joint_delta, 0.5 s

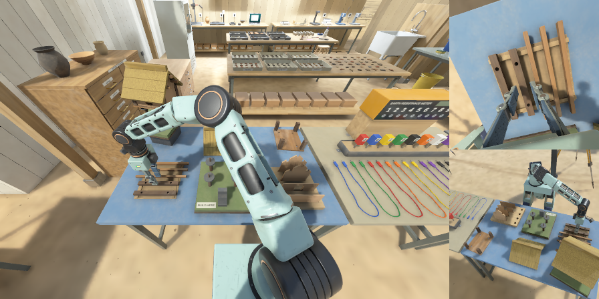R joints -23 59 51 80 -48 64 -8, 391 464 40, 0 0 -100, 100 -1 0, 33. Torso joints 340. Base. Head 0 47. Camera 0 135 652, 69 0 -73, 0 -100 0

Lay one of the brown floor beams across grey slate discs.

R494512493498497490503500 B500500500
